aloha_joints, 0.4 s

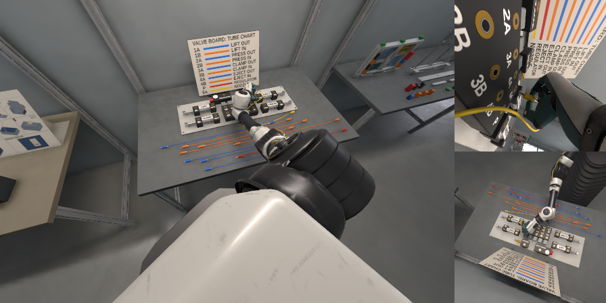R joints 18 32 50 -40 -47 19, 435 -689 81, -31 -81 -50, 93 -36 0, 1, tips 18 35 105, 19 57 107, 6 44 63, -10 42 56, -22 42 51. Torso joints 429. Base. Head -45 60. Camera 40 -53 695, 35 -35 -87, -71 -71 0
[0.318, 0.566, 0.880, -0.705, -0.817, 0.331, 0.01, 0.018, 0.035, 0.105, 0.019, 0.057, 0.107, 0.006, 0.044, 0.063, -0.010, 0.042, 0.056, -0.022, 0.042, 0.051, 0.429, 0.000, 0.000, 0.000, -0.784, 1.047]

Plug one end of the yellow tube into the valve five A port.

[0.326, 0.566, 0.866, -0.709, -0.809, 0.334, 0.00, 0.020, 0.047, 0.099, 0.021, 0.045, 0.100, 0.006, 0.044, 0.063, -0.010, 0.042, 0.056, -0.021, 0.042, 0.051, 0.429, 0.000, 0.000, 0.000, -0.783, 1.047]
